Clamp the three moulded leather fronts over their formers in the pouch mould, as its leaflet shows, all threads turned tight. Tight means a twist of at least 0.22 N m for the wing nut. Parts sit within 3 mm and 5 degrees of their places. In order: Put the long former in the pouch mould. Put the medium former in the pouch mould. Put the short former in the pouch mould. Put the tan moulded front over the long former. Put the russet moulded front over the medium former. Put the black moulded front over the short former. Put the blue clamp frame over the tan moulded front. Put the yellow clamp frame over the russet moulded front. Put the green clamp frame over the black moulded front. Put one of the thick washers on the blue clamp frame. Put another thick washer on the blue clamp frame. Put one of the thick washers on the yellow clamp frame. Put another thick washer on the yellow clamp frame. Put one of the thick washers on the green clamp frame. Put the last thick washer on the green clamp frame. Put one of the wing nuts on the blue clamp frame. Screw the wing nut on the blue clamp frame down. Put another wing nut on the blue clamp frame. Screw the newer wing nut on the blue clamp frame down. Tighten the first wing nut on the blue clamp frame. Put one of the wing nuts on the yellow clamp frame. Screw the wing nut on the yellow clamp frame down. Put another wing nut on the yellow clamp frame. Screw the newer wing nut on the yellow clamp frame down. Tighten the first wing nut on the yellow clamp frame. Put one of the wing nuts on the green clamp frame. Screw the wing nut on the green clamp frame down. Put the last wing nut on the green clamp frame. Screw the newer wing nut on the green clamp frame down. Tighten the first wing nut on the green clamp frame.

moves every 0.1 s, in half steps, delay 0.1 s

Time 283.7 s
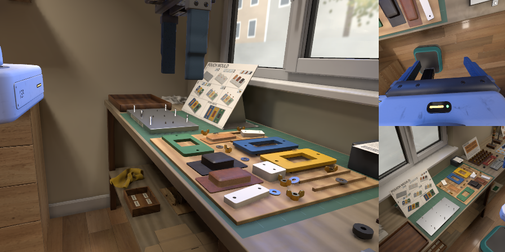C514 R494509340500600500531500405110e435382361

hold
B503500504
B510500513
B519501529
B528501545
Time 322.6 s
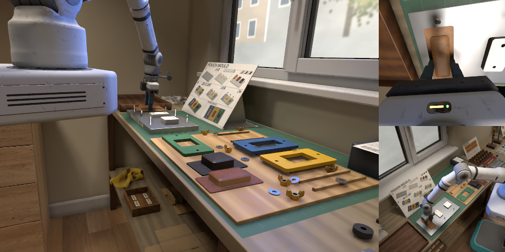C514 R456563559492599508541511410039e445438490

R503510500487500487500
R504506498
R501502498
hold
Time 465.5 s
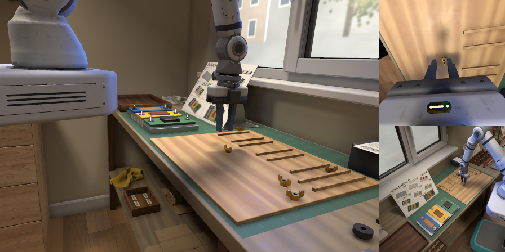C514 R529554436499600500592501539026e498408425

R508508493
hold
hold
hold
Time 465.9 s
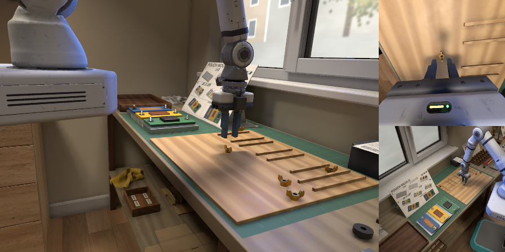C514 R531557433499600500591501540026e501411423

R500518500498498499500
R500538500
R500544500500498500500
R500538500
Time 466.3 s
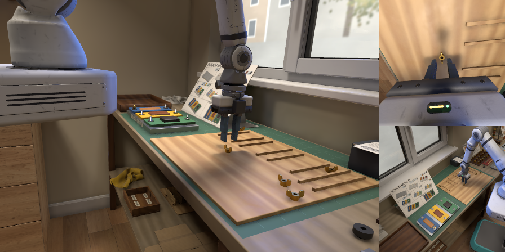C514 R531560433500600499591501541026e503414424

R498528499
R500518500
R500510500
hold
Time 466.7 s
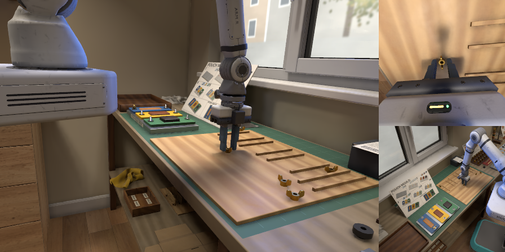C514 R531567433499600499591501542026e506419425

hold
R500498500500500500474
hold
hold
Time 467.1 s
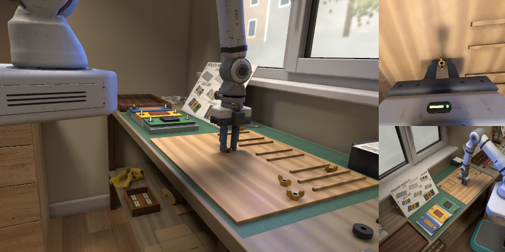C514 R531568433500600499591501542026e506420425

hold
hold
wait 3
R499466502
R496430505500502500500
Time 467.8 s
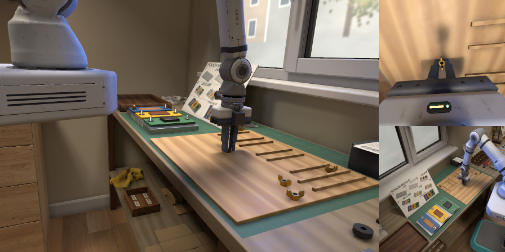C514 R531568433499600499591501542015e506420425

R488406521500506500500
R481408544500508500500
R471430571500508500500
R462456592500510500500
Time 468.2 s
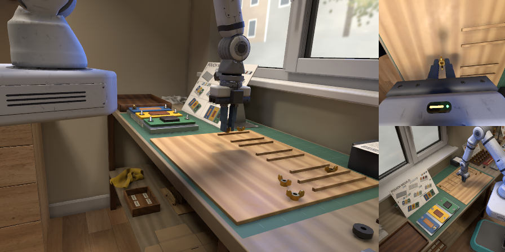C514 R529551438500600500592500538015e496406426

R456480603502510501500
R455494607502510501500
R455500607502510501500
R455500607500510500500
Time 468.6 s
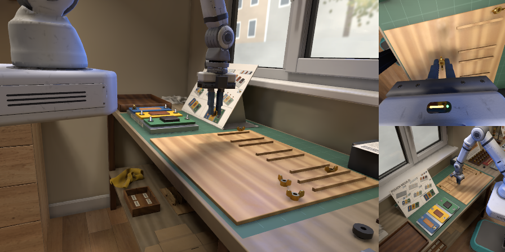C514 R521545458500600499595500532015e486403437

R455500607500510500500
R455500607502508501500
R455500607502508501500
R456500605502510501500
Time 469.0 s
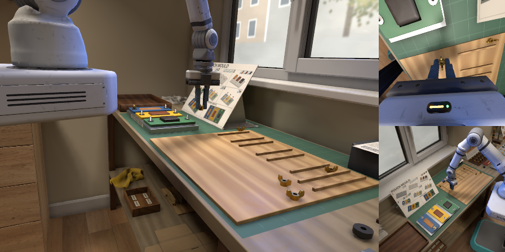C514 R512545481500600499597500525015e479405450

R455500607502510501500
R455498607502510501500
R454498606500510500500
R456498605501510498500
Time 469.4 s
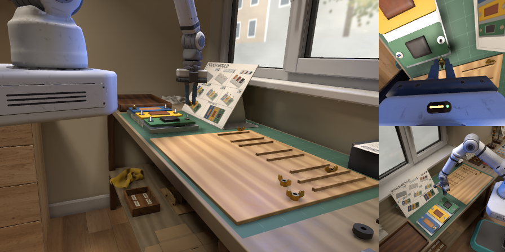C514 R503545503499600499598501518015e471410461

R455500607503510500500
R455500607502510501500
R455500604500510500500
R455500604500508500500
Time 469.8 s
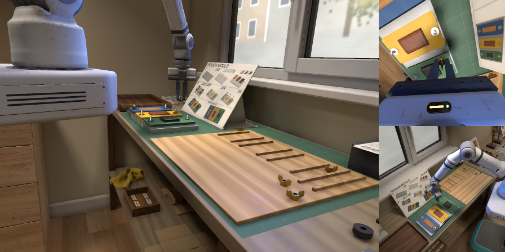C514 R493545526500600499599500511015e464417472

R455498607502508501500
R455498607502510501500
R456500605503510500500
R456500603501510498500
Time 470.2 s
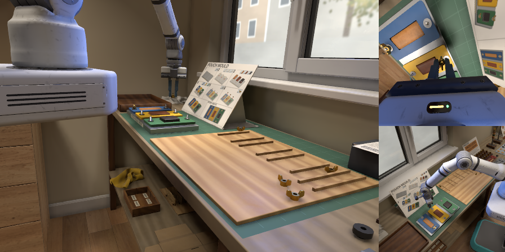C514 R484545548499600499600501504015e457428481

R462502585500508500500
R473506565
R486504535502502501500
hold
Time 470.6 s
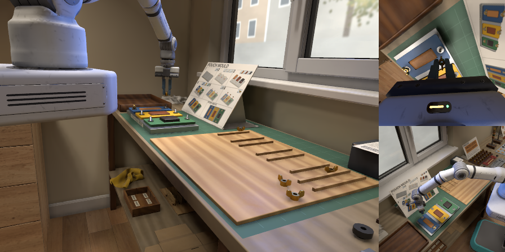C514 R477546566500600499600500498015e452442489

hold
hold
R500520500
R500538500
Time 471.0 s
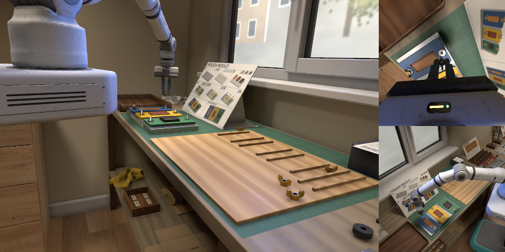C514 R476546568499600499600501498015e452444490

R501548498
R500544500
R501534498
R500524500
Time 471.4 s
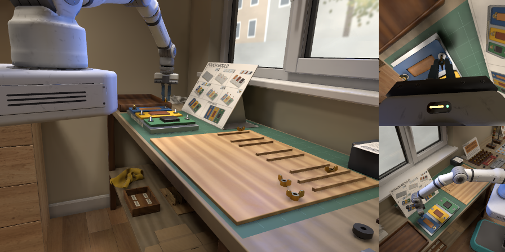C514 R476555568499600499600501498015e452450491

R500520500
R498518499501504498500
R500510500501528498500
R501504498500556500500
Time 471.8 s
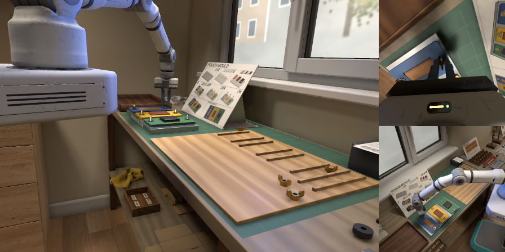C514 R476560568500600500600500497015e453453492

R501502498500570500500
R501502498500568500500
R501502498500544500500
hold
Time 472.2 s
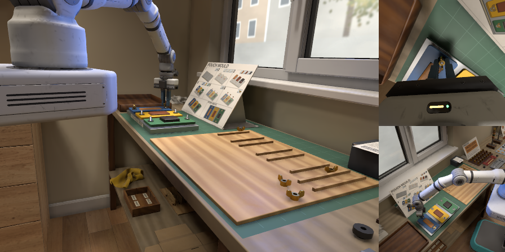C514 R476560568500600500589500455015e453453492

hold
hold
R501502498500500500529
hold
hold
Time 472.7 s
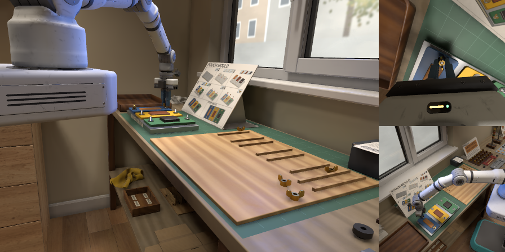C514 R476560568500600500585500448015e452453492

hold
hold
hold
R498496499500490500500
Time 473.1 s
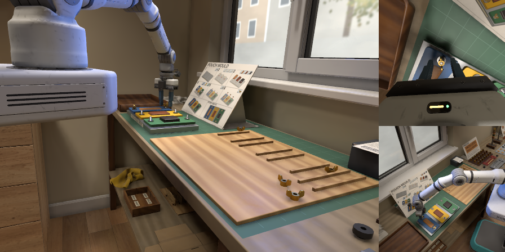C514 R476560568500600500585500448044e453453492

R495492496500474500500
R494488495500462500500
R494486495500458500500
R487490490500458500500
